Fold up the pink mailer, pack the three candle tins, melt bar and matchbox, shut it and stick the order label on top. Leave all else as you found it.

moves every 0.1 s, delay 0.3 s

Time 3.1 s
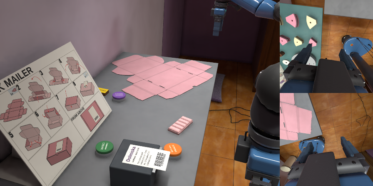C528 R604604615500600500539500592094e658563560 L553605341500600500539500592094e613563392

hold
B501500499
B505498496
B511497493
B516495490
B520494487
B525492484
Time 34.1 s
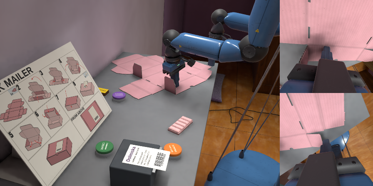C528 R589634570495600495574507566000e670578560 L541642532515598514572480566000e597578479

R494505497497500504500
R494496496494500507500
R495491496493500508500
R495489495494500507500
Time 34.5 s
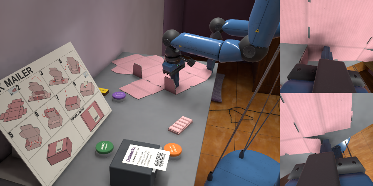C528 R587642569494600494574508567000e669578560 L541642532515598514572480566000e597578479

R495490496
R494492495500500500500
R490494492502500498500
R486497488502500498500
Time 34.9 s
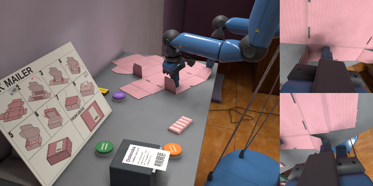C528 R585638567484598485573522565000e673578559 L541642532515598514572480566000e597578479

R482498485501500498500
R480497483501500498500
R478497482
R478500481
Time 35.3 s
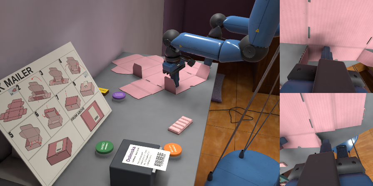C528 R581636563486598487573519566000e669578560 L541642532515598513572480566000e597578479

R476506480
R477510482
R483511486
R489513490
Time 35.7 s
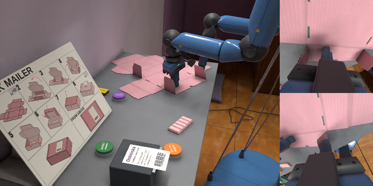C528 R572634555487599489573517566000e660578560 L541642532515598513572480566000e597578479

R494512495
R497508499 L500501500
R500497501502500501500 L500490500
R502485502503500503500 L500477500
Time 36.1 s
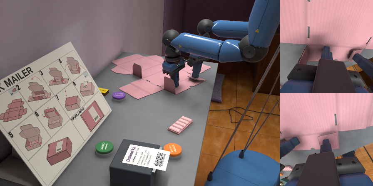C528 R566640549487599488573517566000e653577559 L541642532515598514572480566000e597578479

R506473505504500504500 L500466500
R511467509505500504500 L501463500
R517468514506500503500 L501466500
R519474517507500502500 L501474500
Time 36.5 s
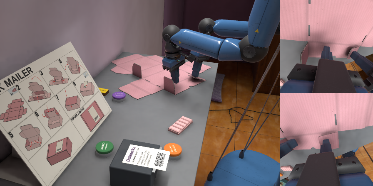C528 R566636550485598491573517566000e654577559 L541636533515598514572479566000e598578479

R512485512505500500500 L500486500
hold
hold
hold
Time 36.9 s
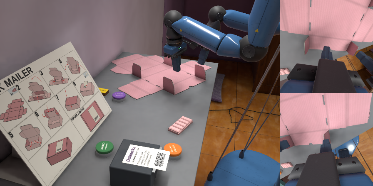C528 R573624556480598500572515568000e663578559 L541622532515598514572480566000e597578479

hold
hold
R502500500
R502500500
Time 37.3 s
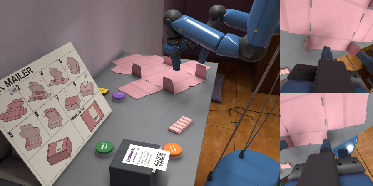C528 R573623556481598501572513568000e663578560 L541622532516598514572479566000e597578480

hold
hold
R495500503498508500500 L504500500501505501500
R490499506497515499500 L507500500502509503500
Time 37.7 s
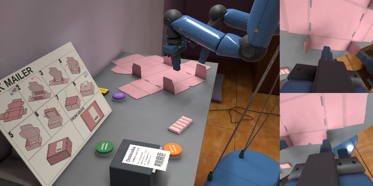C528 R573623557481598501572513568000e663578560 L541622532515598514572479566000e597578480

R488499508497517499500 L509501500502511504500
R488499508496518499500 L509502500502511504500
R487499508496518498500 L508501500502511504500
R487499507496517498500 L509501500502511504500
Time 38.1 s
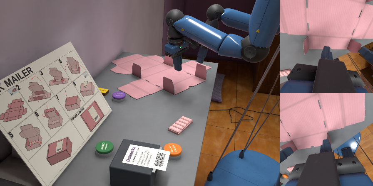C528 R570623558482598501581515556000e661578560 L543622533514598514578480559000e598578479

R487499507496517499500 L508501501502511504500
R488499508497517499500 L509501500501511503500
R488499508497518499500 L509501500501510503500
R488499507496518499500 L508501501502510504500
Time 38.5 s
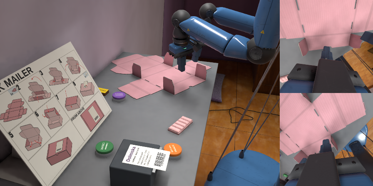C528 R565623562484599499594515531000e654577560 L547623533510598515588484544000e603578476

R488500507496517498500 L509501500502511504500
R488499507496517498500 L509501500502511503500
R488499508496517499500 L509502500502511503500
R488500508497517499500 L508501501502511504500
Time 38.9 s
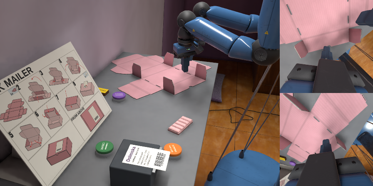C528 R559623565486599498599514504000e647576561 L551623533507599516595489529000e606578473

R487499507497518499500 L509501501502510504500
R488499507496518499500 L509501500502510504500
R488499507496517499500 L509501500502511504500
R488499507496517498500 L509501501502511503500
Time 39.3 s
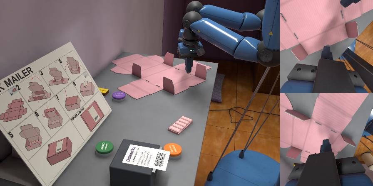C528 R554623568488599496597511477000e641574563 L554624533504598517599494512000e610578470

R487499508496517498500 L509502502502511503500
R487500508497517499500 L509502502502511504500
R487503507497517499500 L509502502502510504500
R487506508496517499500 L509502502502510503500
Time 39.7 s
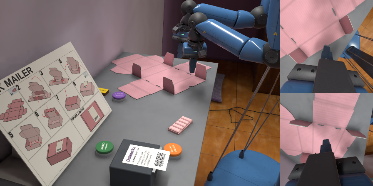C528 R548622571489599493587506451000e635571565 L558625533502598520600499495000e613578466

R488516509497515499500 L510504502502511503500
R489527509498511499500 L511504503502511504500
R492532506 L511504504502511504500
R497530503 L510505505502511504500
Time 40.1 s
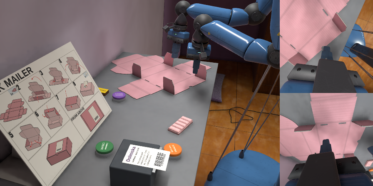C528 R542625575488599490571501430000e629568567 L563626534500597522598505479000e615577463

R499524501500500501500 L511506505502510504500
R500518500 L512506505502510503500
R500511500 L512506506502511503500
R501506500 L511506507502511504500
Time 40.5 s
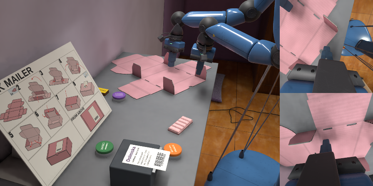C528 R540638577489599489566499425000e624565569 L567628536498597525592512463000e617577459

R502505502 L511506507502511504500
R505505504 L511507507502511503500
R509505507 L511507507502510503500
R512505508 L512507507502510503500
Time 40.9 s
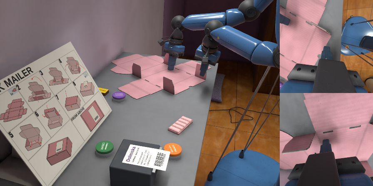C528 R539642577488599490566500425000e622564569 L572631539497596528584518449000e617576456

R514505509 L513507508501511504500
R513505508 L515507510501511504500
R510505506 L516507512502509503500
R507504503 L516507513502508502500
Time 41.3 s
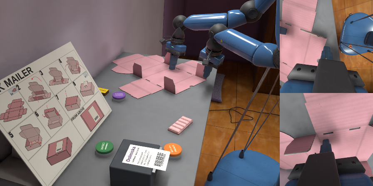C528 R542642580487599489566500425000e625566569 L578634542497595531574523437000e617575453

R504502502 L514506512501505501500
R503499500 L512505511
R504494496500499499500 L510503510
R503489492500498500500 L509502508
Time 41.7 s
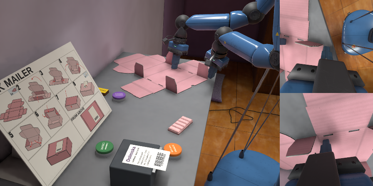C528 R545642582487599489566500425000e628568570 L585637547497594534563528428000e614576452

R502491494 L505501504
hold
L500500500
hold
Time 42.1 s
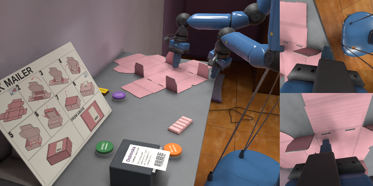C528 R546639580488599489567500426000e630569569 L589639551497594534563528428000e611576454

hold
hold
hold
R496505496500501500500 L493501496500501501500
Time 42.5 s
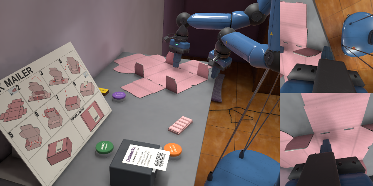C528 R546639580488599489567500426000e630569569 L589639551497594534563528428000e611576454

R492511494 L487502493501503501500
R494512495500501500500 L490501496
R498509498 L495500500
R501507499 L498497503
L497493503
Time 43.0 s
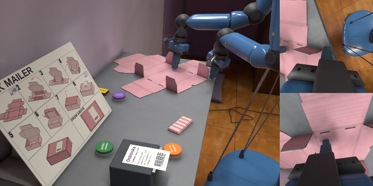C528 R544641578488599489567500426000e628568569 L586639550497594535561529427000e612576454

R501507499500500499500 L495490504503501502500
L494489506506501504500
L494487506507502505500
L492485507509503506500
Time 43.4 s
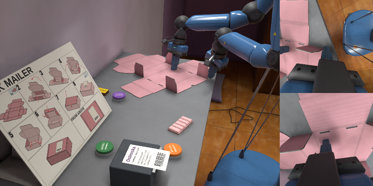C528 R544642578488599490566501425000e627567569 L585638550497594535561529426000e612576454

L490486509510503507500
L488486512510503509500
L486487514510503510500
L485488516510504512500
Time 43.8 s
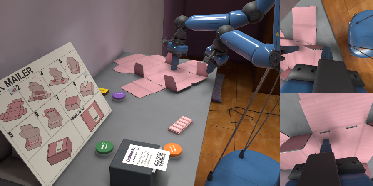C528 R544642578488599490566501425000e627567569 L582632552492589545556541428000e614575451

L484490517510504513500
L484493517510504512500
L484495516510505512500
L485496516510506512500
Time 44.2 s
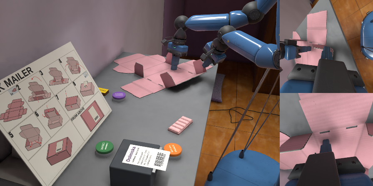C528 R544642578488599491566501425000e627567569 L577627557482580558544559433000e615575449

L485499516511506510500
L484503516512506508500
L484506514512505506500
L486508512512504504500
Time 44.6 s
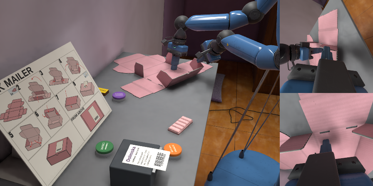C528 R544642578488599491566501425000e627567569 L571623564473566571527575440000e615575449

L489508507508502503500
L493507503503500501500
L497506501
hold
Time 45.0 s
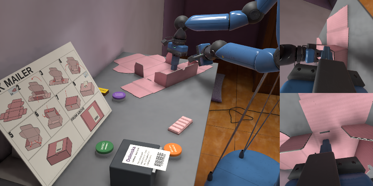C528 R544642578488599491566501425000e627567569 L565624570474548584514588455000e617575453

hold
R499495502
R494484506499500500500
R482485521499500501500
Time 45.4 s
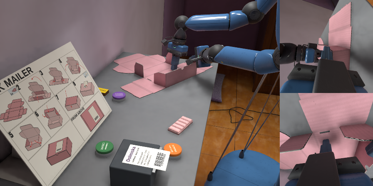C528 R544642578488599491566501425000e627567569 L564624571473544586513590458000e617576454

R474495533498500501500
R473499536
R475500533499500501500
R480500531
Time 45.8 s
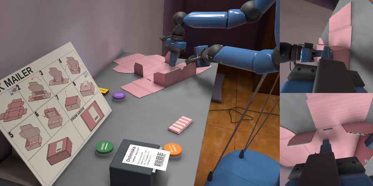C528 R540638582488599490566500425000e624565571 L563624571473544586513590458000e616576454

R490501531500500501500
R500503529500500501500
R510505522
R514504514
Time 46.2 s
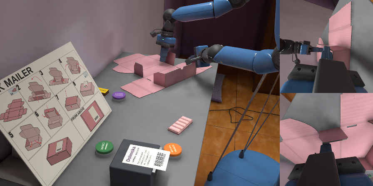C528 R529637597487598487566499425000e607550581 L563625571473544586513590458000e616576454

R512504505
R506501498
R504497495
R504493495
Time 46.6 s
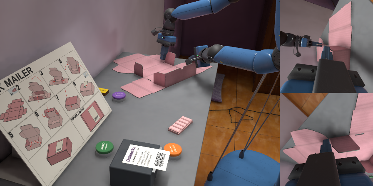C528 R532639607486598487566500425000e608548586 L563625571473544586513590458000e616576454

R504492494
R506490493
R507488492
R508488491 L501505499
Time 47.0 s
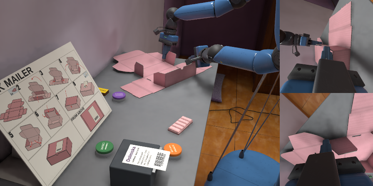C528 R534637606485598488566500425000e613554584 L563625571473544586513590458000e616576454

R508488489
R509487488
R511486487
R514488485
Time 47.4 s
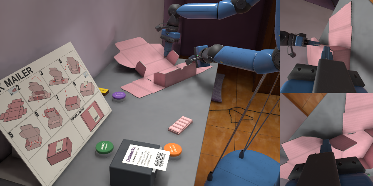C528 R536632604485598488566501425000e618559581 L563624571473544586513590458000e617576454

R516490483500500500500
R517493481501500501500
R519497478503500502500
R520501477504500503500
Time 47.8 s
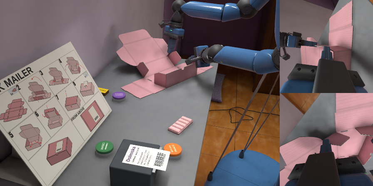C528 R541626599485598488566501425000e624564577 L564625571473544586513590458000e617576454

R520506478504500503500
R518509480504500503500
R516512483504499503500
R512512486503499503500
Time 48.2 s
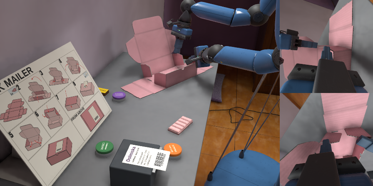C528 R548624590481598493566508425000e636571571 L564625571473544586513590458000e616576454

R507508493501500501500
hold
R502507498
hold
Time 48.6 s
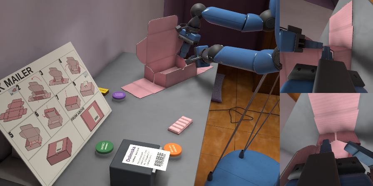C528 R555627583474597500565517426000e647575565 L564625571473544586513590458000e616576454

R502506497499500498518
R506506495498500497500
R508505492496500496500
R508506492495500495500
R506506495495500495500
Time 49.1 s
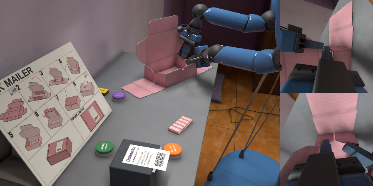C528 R555627583475597499565517426000e648576565 L564625571473544586513590458000e616576454

R506507495495500495500
R508508493495500494500
R508508493495500494500
R508509493496499495500
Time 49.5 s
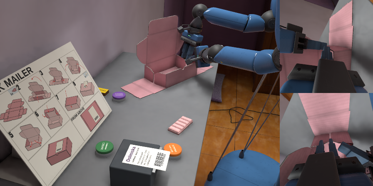C528 R558627580479598494565510425020e648575565 L564625571473544586513590458000e616576454

R508510493497499496500
R506509494
R505509495
R505510495
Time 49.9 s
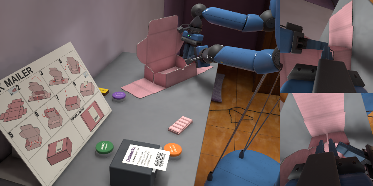C528 R560628578483598489566503425018e647575566 L564625571473544586513590458000e616576454

R504511496
R504511497
hold
hold
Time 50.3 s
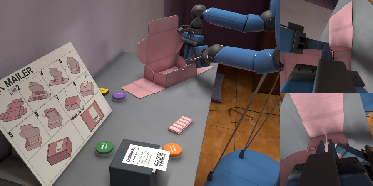C528 R560628578483598488566502425016e647575566 L564625571473544586513590458000e617576454

R504511497 L502495491498498498500
L502487481498495496500
L497486477498490493500
L491491477497487490500
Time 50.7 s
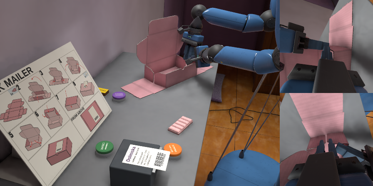C528 R560628578484598488566502425016e647575566 L564624571473544585513590458000e616576454

L488494479497485489500
L487496480497485489500
L488497480497485490500
L488497480497485490500
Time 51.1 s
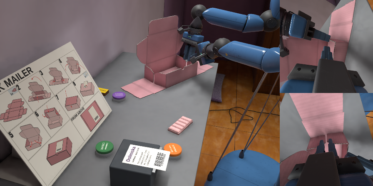C528 R560628578484598488566502425016e647575566 L562619561465551579530585458000e621573447

L488497480497485489500
L488497479497485489500
L488497480497485490500
L488497480497485490500
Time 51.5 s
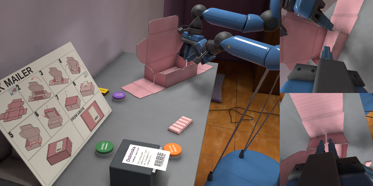C528 R560628578484598488566502425016e647575566 L557617552458560567553577464000e623572445

L488498480496486489500
L486498481496485489500
L483498483497485490500
L481500483497485490500
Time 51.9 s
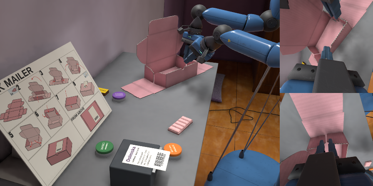C528 R560628578484598488566502425016e647575566 L552616542454570554571565475000e625572446

L478501485497485490500
L476501487497485489500
L473502487497485489500
L472503488496486490500
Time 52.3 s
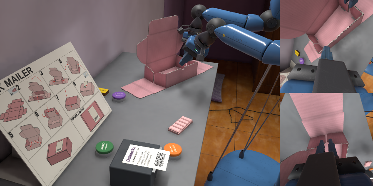C528 R560628578484598488566502425016e647575566 L545616534456580541585552490000e626573452

L472503489496486490500
L471503488497485489500
L471502488497485489500
L472502489496485490500
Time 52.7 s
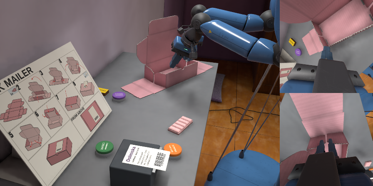C528 R560628578484598488566501425016e647575566 L533616529462588528592538508000e619577463

L473502489496485490500
L473502488497485490500
L472502489497485490500
L472502489497486489500
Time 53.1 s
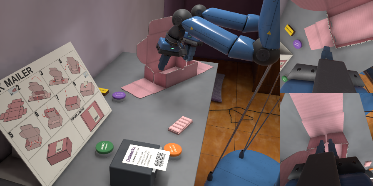C528 R560628578484598488566501425016e647575566 L521618524472595516593523528000e606578473

R504511498501500496500 L472502489497486489500
R504511498502500495500 L472503489497485490500
R504511498503500494500 L469506489497486491500
R504510498504500494500 L466511490497488491500
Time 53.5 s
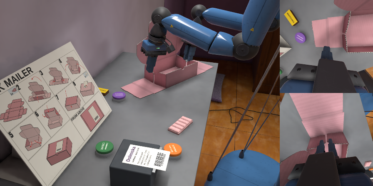C528 R560628578484598488566501425016e647575566 L509618518485599507587510548000e590577481

R504510498504500493500 L467516492498492494500
R504510498504500493500 L471518494499496498500
R504511498503500494500 L477517496
R504511498502500495500 L483513498
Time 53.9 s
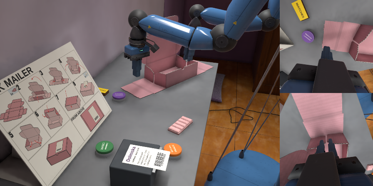C528 R560628578490599493566502425016e645575565 L495622514499600501577500564000e572571486

L491508500
L497503500500500500500
R504511498500500498500
hold
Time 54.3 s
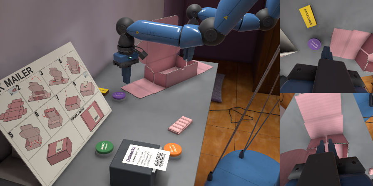C528 R560628578496600497566501425016e641574565 L486629512500600500575500566000e562566487

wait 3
L499501501
L498501501
hold
hold
